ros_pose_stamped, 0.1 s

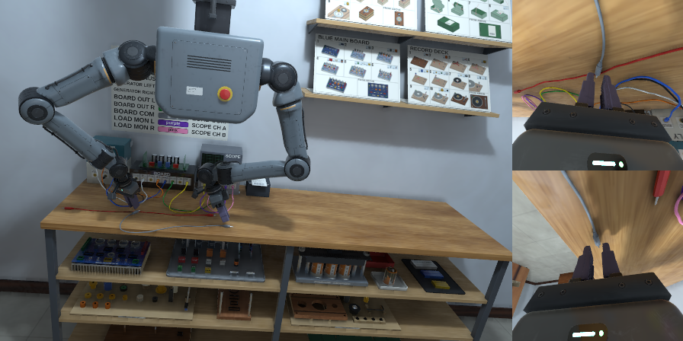R 134 -107 847, -2 -43 -90, 100 -6 0, 20. L 201 281 847, 35 -23 -91, 53 85 0, 16. Base. Camera -1288 -31 1549, 94 -12 -32, -9 -99 11
right_pose: {position: {x: 0.1339, y: -0.1070, z: 0.8468}, orientation: {x: 0.710, y: 0.669, z: -0.158, w: 0.151}}
right_gripper: {position: 0.0200}
left_pose: {position: {x: 0.2007, y: 0.2806, z: 0.8472}, orientation: {x: 0.271, y: 0.938, z: -0.061, w: 0.207}}
left_gripper: {position: 0.0163}
base: {forward: 0.0000, left: 0.0000, turn_left: 0.000}

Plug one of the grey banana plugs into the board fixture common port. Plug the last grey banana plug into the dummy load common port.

right_pose: {position: {x: 0.1347, y: -0.1070, z: 0.8283}, orientation: {x: 0.710, y: 0.670, z: -0.160, w: 0.147}}
left_pose: {position: {x: 0.2023, y: 0.2798, z: 0.8292}, orientation: {x: 0.274, y: 0.938, z: -0.060, w: 0.205}}
